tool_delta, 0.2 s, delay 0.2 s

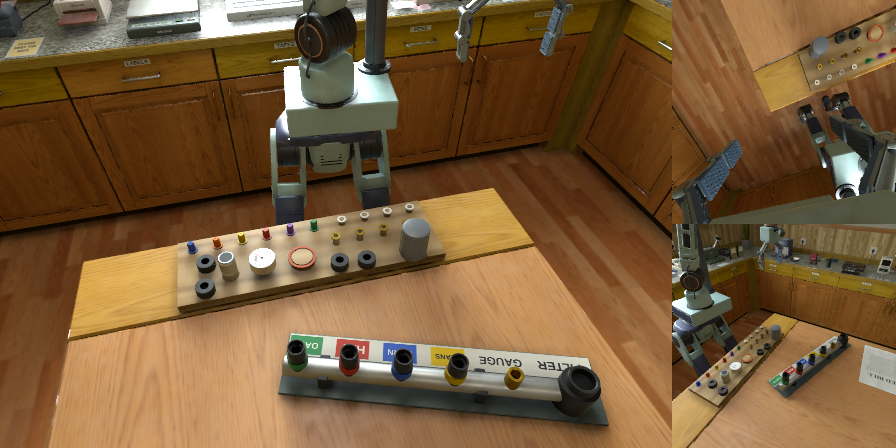R 284 363 764, 0 100 0, -99 0 -11, 138. Base. Camera 694, -1 71 70, 100 2 0

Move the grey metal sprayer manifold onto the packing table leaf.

R499499500 B551451552
